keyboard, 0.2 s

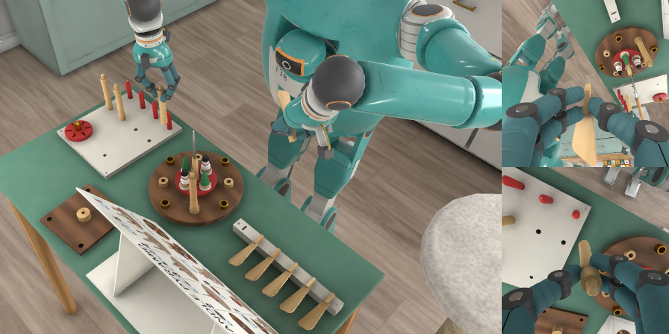R -186 809 947, 5 100 -2, 96 -6 -26, 7, tips 0 -11 144, 12 12 146, -12 13 146. L 106 639 658, -14 86 49, -96 0 -27, 1, tips 0 10 145, 12 -8 146, -12 -8 147. Base. Camera 976, 3 75 66, 100 -4 0

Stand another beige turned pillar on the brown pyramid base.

R> d37 r9 s23 x7 L> x1
